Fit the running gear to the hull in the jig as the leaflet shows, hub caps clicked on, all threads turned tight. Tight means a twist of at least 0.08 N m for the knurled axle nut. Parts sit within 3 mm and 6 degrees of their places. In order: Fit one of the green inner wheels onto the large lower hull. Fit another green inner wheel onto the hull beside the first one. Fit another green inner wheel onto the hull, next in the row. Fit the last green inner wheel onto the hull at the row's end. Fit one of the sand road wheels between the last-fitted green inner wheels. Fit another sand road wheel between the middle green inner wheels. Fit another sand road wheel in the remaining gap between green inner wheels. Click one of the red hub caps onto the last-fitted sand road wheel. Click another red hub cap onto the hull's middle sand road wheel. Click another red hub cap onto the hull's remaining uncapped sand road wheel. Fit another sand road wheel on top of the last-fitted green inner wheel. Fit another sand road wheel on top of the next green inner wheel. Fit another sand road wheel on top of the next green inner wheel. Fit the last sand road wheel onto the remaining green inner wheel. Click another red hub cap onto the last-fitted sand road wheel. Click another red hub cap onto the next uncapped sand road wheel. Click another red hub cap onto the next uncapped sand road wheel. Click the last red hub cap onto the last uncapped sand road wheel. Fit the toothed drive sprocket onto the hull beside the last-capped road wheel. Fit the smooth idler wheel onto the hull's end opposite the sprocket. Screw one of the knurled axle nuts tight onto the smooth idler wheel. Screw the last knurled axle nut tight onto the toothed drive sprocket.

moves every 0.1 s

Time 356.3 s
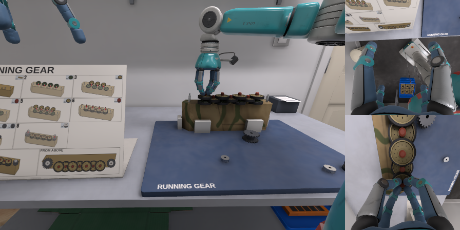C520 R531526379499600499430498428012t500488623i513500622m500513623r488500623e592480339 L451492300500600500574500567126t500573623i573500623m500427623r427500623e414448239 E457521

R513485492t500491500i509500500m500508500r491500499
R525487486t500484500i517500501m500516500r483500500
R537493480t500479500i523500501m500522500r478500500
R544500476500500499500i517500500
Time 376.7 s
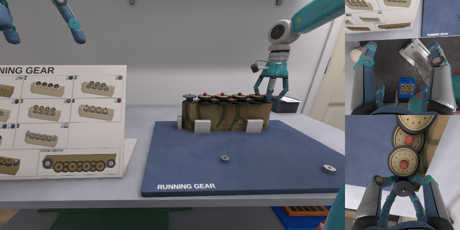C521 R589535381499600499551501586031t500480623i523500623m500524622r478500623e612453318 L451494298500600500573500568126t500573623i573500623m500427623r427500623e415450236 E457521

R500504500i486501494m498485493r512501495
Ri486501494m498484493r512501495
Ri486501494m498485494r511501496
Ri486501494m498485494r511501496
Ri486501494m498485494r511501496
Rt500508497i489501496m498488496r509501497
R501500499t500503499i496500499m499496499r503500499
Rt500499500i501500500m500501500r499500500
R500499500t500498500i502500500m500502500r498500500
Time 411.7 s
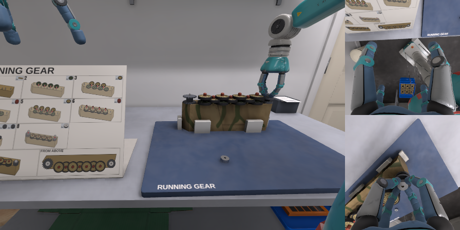C521 R589531382500600499511499401016t500486623i515500624m500515623r486500623e610450318 L451494298500600500573500568126t500573623i573500623m500427623r427500623e415450236 E457521

R501499499500549500500r514500492
R500498499500549500500m500485492e502503499
R500498499500549500500
R500498500500550501500
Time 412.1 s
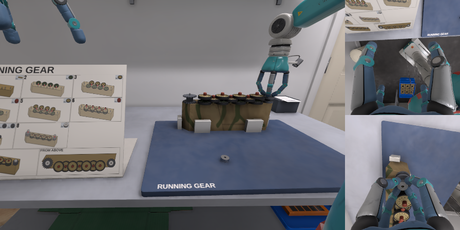C521 R589531382500600499434499425015t500486623i515500623m500515623r486500623e611450318 L451494298500600500573500568126t500573623i573500623m500427623r427500623e415450236 E457521

R500498499499549500500
R500498499499549500500
R500499500500550500500
R500498500500549500500
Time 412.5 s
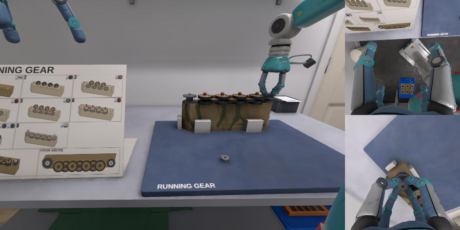C520 R591529382500600499400499492015t500486623i515500623m500515623r486500623e611448318 L451492300500600500574500567126t500573623i573500623m500427623r427500623e414448239 E457521

R500498499500547500500
R500498499500540500500
R500498500500531500500
R500498500500522501500
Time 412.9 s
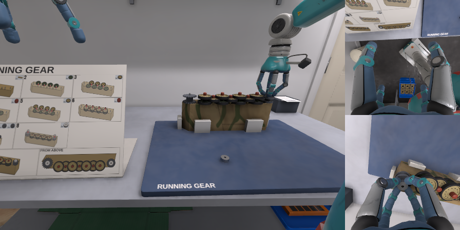C521 R589531382500600499410500544015t500486623i515500623m500515623r486500623e610450318 L451494298500600500573500568126t500573623i573500623m500427623r427500623e415450236 E457521

R500498500500515501500
R500498500500508500500
hold
R500498499500501500500
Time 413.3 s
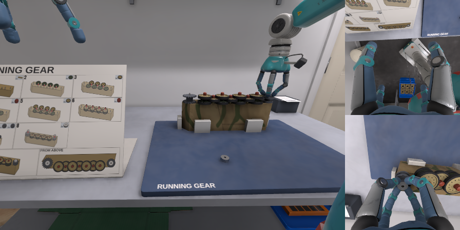C521 R589531382499600499419500559016t500486623i515500623m500515623r486500623e610450318 L451494298500600500573500568126t500573623i573500623m500427623r427500623e415450236 E457521

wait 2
Rt500509496i488500494m500488494r511500494
Rt500503499i496500498m500496498r504500498
Rt500499500i501500500m500501500r499500500
Rt500498500i502500500m500502500r498500500
Rt500497500i503500500m500503500r497500500
R500497499t500496500i504500500m500504500r496500500
R500493499500499500500t500492499i506500500m500506500r493500500
